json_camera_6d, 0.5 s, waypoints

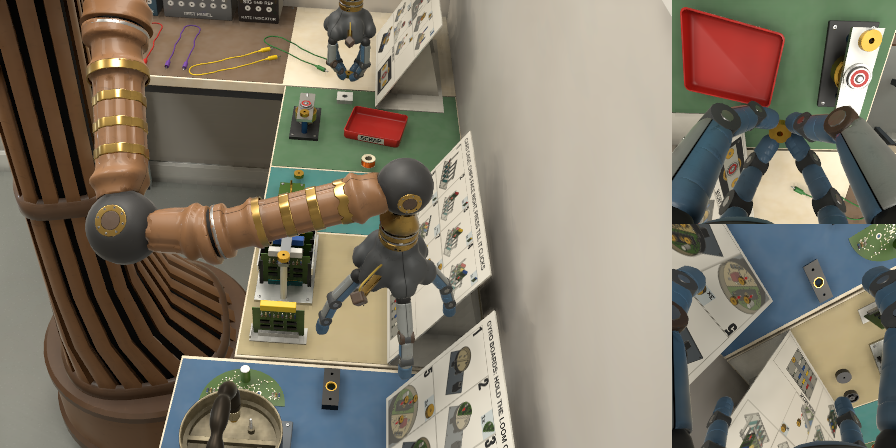R 85 155 1264, -5 74 67, -21 -66 72, 195, tips 0 -110 179, 109 0 179, 0 109 179, -109 0 179. L 29 -396 1965, -4 74 67, -72 44 -53, 18, tips 0 16 178, 21 1 179, 0 -22 179, -16 0 178. Base. Camera 1973, 5 -74 -67
{"right": {"position": [0.085, 0.155, 1.264], "rotation": [-0.977, 0.109, -0.185, -0.210, -0.664, 0.718], "gripper": 0.195, "thumb": [0.000, -0.110, 0.179], "index": [0.109, 0.000, 0.179], "middle": [0.000, 0.109, 0.179], "ring": [-0.109, 0.000, 0.179]}, "left": {"position": [0.029, -0.396, 1.965], "rotation": [0.691, 0.505, -0.517, -0.722, 0.442, -0.532], "gripper": 0.018, "thumb": [0.000, 0.016, 0.178], "index": [0.021, 0.001, 0.179], "middle": [0.000, -0.022, 0.179], "ring": [-0.016, 0.000, 0.178]}, "base": [0.000, 0.000, 0.000]}

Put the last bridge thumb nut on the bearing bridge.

{"right": {"position": [0.085, 0.155, 1.265], "rotation": [-0.977, 0.109, -0.186, -0.210, -0.663, 0.719], "gripper": 0.195, "thumb": [0.000, -0.110, 0.179], "index": [0.109, 0.000, 0.179], "middle": [0.000, 0.109, 0.179], "ring": [-0.109, 0.000, 0.179]}, "left": {"position": [-0.065, -0.374, 2.000], "rotation": [0.984, 0.153, -0.093, -0.172, 0.652, -0.738], "gripper": 0.003, "thumb": [0.001, 0.012, 0.176], "index": [0.010, 0.000, 0.173], "middle": [0.001, -0.010, 0.173], "ring": [-0.009, -0.002, 0.175]}, "base": [0.000, 0.000, 0.000]}
